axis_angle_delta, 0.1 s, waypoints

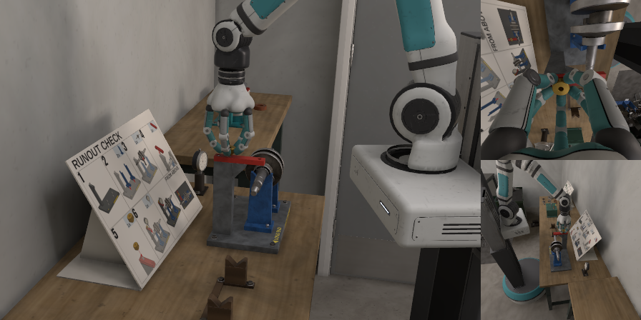R 418 -214 237, 0 0 -100, -28 96 0, 26, tips 0 -22 147, 20 -7 147, 13 17 147, -11 16 148, -20 -6 147. Base. Camera 515 1033 657, -9 -94 -34, -100 9 3

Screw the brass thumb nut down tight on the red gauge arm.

position: -0.1 0.0 0.0; rotation: 0.00 0.00 -1.00 15.3; gripper: 0.8; thumb: 0.0 1.2 -0.6; index: -1.5 0.6 -0.9; middle: -0.9 -1.2 -0.9; ring: 0.9 -1.3 -1.0; little: 1.7 0.4 -1.0
base: 0.0 0.0 0.0
